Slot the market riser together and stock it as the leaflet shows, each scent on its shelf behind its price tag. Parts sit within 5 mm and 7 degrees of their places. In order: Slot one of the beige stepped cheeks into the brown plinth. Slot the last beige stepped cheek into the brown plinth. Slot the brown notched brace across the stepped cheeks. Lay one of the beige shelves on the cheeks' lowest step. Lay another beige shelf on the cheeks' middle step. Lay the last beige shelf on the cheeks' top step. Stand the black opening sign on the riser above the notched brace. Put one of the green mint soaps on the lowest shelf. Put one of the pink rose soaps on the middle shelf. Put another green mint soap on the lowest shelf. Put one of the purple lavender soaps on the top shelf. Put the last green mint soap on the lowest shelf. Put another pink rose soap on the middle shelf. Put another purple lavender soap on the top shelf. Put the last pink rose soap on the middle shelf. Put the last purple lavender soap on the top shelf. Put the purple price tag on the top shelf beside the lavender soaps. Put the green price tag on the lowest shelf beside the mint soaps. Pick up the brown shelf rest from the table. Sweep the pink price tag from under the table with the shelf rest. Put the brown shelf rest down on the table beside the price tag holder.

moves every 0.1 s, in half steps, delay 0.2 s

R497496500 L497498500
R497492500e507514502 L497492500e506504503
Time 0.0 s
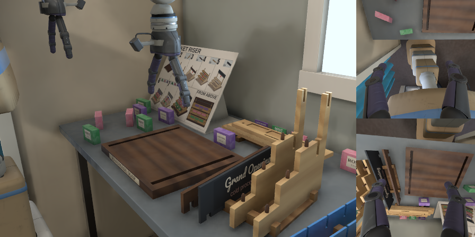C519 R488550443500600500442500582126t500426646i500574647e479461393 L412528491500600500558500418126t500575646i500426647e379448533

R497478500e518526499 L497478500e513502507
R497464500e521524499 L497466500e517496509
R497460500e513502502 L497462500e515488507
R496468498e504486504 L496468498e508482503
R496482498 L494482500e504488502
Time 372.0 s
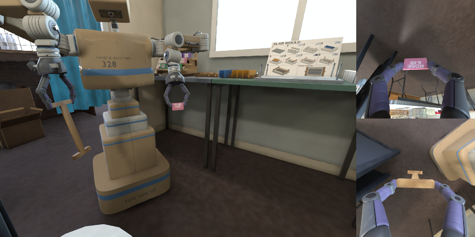C518 R393523392501600500518500598074t500454646i500544646e342445403 L497536437510591460597501525050t500533646i500467646e528464498

R499452503e509456505 L499452503e494462502
R499454503e508460503 L499454503e496464502
R499454503e508460503 L498454501e496466502
R499456503e508460503 L498456501e496466502
R499458503500500500500e508460503 L499458503e496468502
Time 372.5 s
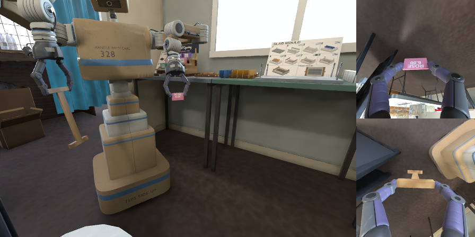C518 R393511392500600500518500598074t500454646i500544646e342433404 L497524437510591460597501525050t500533646i500467646e527453500

R501458502e508460503 L499458503e496468502
R501460502e508464503 L499462503e496472502
R499466503e507468501 L501468502e496476502
R499474503e506472499 L501474502e496480502
R499478503500500500500e506480499 L499478503500500500500e498488501
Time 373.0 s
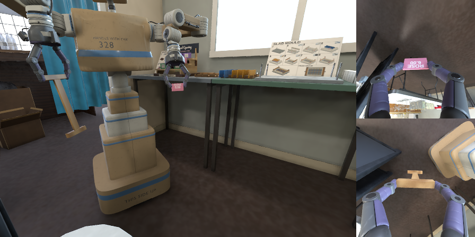C518 R393500392500600500518500598074t500454646i500544646e343422405 L497514437510591460597501525050t500533646i500467646e526444500

R499486503e506490499 L499486503e497498497
R499494503 Le500504500
L499494503500500500500
hold
hold
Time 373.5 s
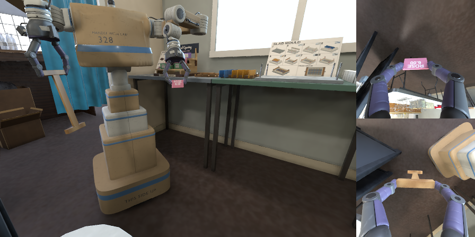C518 R393497392500600500518500598074t500454646i500544646e343418405 L497511437510591460597501525050t500533646i500467646e526442501

hold
R499494503
R499488503e506492499 L501490502e497500499
R499478503e507482501 L501478502e498494501
R499468503e507472501 L499466503e496484500
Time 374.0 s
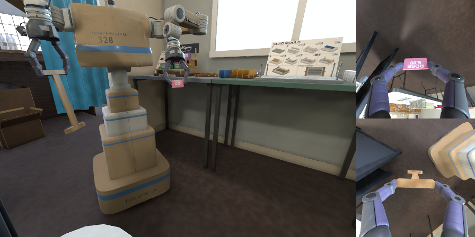C518 R393497392500600500518500598074t500454646i500544646e343418405 L497510437510591460597501525050t500533646i500467646e526442501

R500458504e505462502 L499458503e496472500
R501446502e506454504 L499448503e496458500
R499444503e506454504 L497446503e497456499
R499448503e506458504 L498448501e497458499
R499462503e507466501 L499462503e498466501
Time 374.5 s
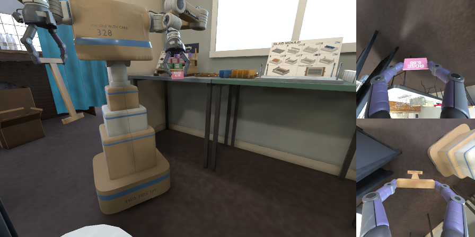C518 R393487392500600500518500598074t500454646i500544646e343409406 L497500437510591460597501525050t500533646i500467646e525435501

R499464503e507468501 L499464503e498468501
R501460502e507466501 L501460502e498466501
R501460502e507464501 L499460503e498466501
R499462503e506464499 L500462504e498466501
R500456504e505460502 L499458503e498462501
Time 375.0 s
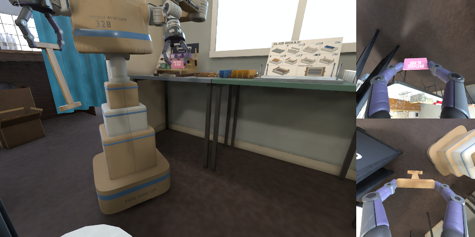C518 R393476392500600500518500598074t500454646i500544646e343398407 L497489436510591460597501525050t500533646i500467646e525425502

R499458503e505462502 L499460503e498464501
R499460503e506464499 L499460503e497464499
R499460503e506462499 L499458503e498462501
R499452503e507456501 L499452503e498458501
R500452504e507458501 L499454503e498458501
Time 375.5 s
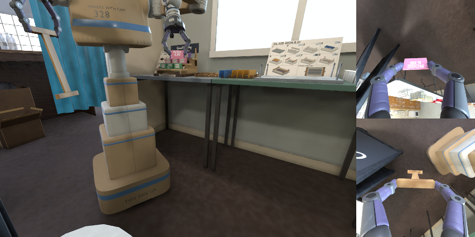C518 R393465392500600500518500598074t500454646i500544646e343388407 L497479437510591460597501525050t500533646i500467646e525415502

R500456504e507460501 L499456503e497460499
R499460503e506462499 L499460503e497464499
R499462503e506464499 L499462503e498464501
R499466503e506466499 L499466503e498466501
R499476503e506476499 L501476502e498476501
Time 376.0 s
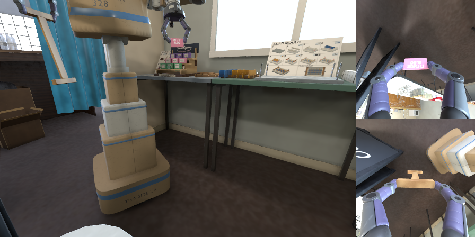C518 R393454392500600500518500598074t500454646i500544646e344376407 L497467437510591460597501525050t500533646i500467646e524403502

hold
hold
hold
hold
hold
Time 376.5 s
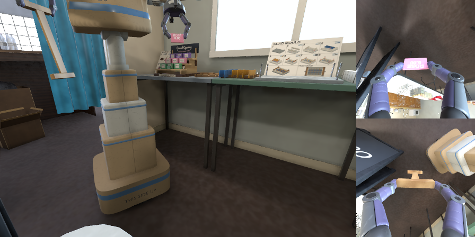C518 R393451392500600500518500598074t500454646i500544646e344371407 L497464436510591460597501525050t500533646i500467646e524398502

hold
B500500504
B500500509
B501499515
B502499520
L499496503 B502498525
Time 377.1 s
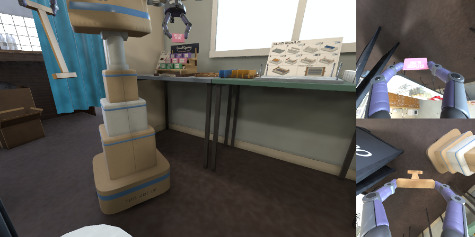C518 R395451391500600500516500599074t500454646i500544646e345371407 L498464438511591461596500527050t500533646i500467646e524398504

B502498530
B502498536
B503498540
B503498545
B503497549
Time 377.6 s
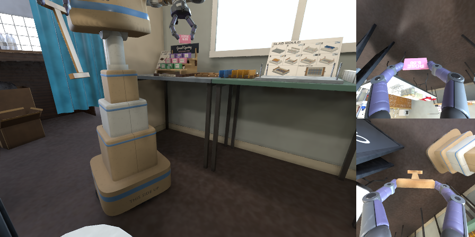C518 R409451390500600500505500600074t500454646i500544646e356371400 L506464448515591462593500538050t500533646i500467646e525398515

B504497554
B504497557
B504497562
B505496566
B505496568
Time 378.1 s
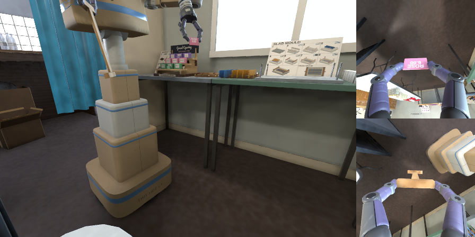C518 R434451391500600500485500599074t500454646i500544646e379371391 L518464467522591466583501555050t500533646i500467646e523398536

B505496571
B505496575
B505496578
B506496579
B506496579
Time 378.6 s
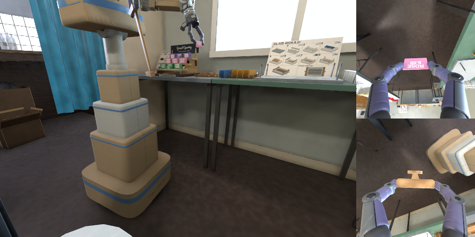C518 R467451401500600500459500591074t500454646i500544646e413371386 L526464497531591473565501576050t500533646i500467646e513398564

B506496583
B506496585
B506495585
B506495586
B506496585
